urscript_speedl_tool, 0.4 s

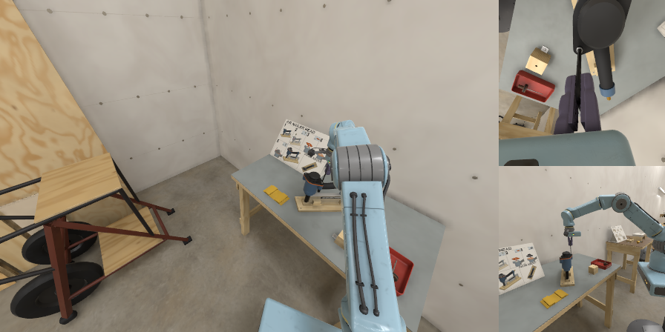R 357 495 576, 0 100 -1, 3 1 100, 4. Camera 1583, 0 63 78, 100 0 0

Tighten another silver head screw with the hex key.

speedl(in_tool([-0.001, -0.010, -0.010, -0.01, 0.00, 1.22]), a=5)
rq_move(255)
